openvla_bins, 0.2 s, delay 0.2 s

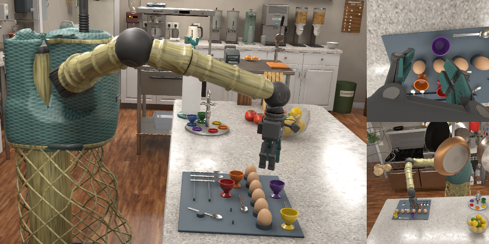R 291 132 1543, -5 96 29, -39 25 -89, 66. Base. Camera 665, 4 -96 -28

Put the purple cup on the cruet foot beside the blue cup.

130 137 126 128 128 128 150 128 128 128
